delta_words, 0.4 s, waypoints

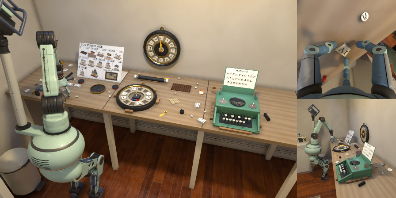R -674 1047 1467, 5 100 0, -8 0 -100, 56, tips 0 -36 146, 31 18 147, -31 18 146. Base. Camera 1858, -1 60 80, 100 2 0

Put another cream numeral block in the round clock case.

R right 1 down 13 near 1 tipnear 1 ccw 17 close 6t500503499i496498499m504498499 B500500500
